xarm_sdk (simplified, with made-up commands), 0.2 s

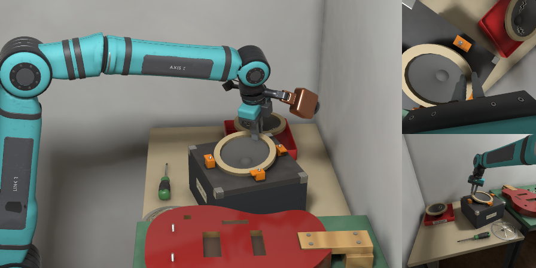R 708 -239 951, 21 10 -97, 87 43 23, 13. Base. Camera -357 -1456 1814, 52 72 -47, 81 -59 -2
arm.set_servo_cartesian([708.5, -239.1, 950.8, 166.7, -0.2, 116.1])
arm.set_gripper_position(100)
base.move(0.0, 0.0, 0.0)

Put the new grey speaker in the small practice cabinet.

arm.set_servo_cartesian([714.6, -236.1, 928.8, 175.3, 0.0, 116.1])
arm.set_gripper_position(0)
base.move(0.1, 0.1, 0.0)
